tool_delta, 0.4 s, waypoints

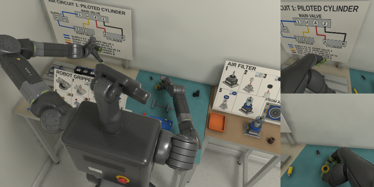R 115 1116 973, -59 76 25, 39 0 92, 10, tips 15 29 124, 15 65 125, 6 44 66, -10 40 58, -21 40 53. L -212 888 996, 57 81 13, 22 0 -98, 96, tips 15 12 123, 21 -106 124, 4 -106 125, -13 -107 122, -28 -104 102. Base. Camera 1159, 0 77 64, 100 0 0

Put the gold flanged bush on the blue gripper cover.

R502499496500499500490t501508498i501492498m500501497r499501499l500500499 L500500500500500500500 B500500500
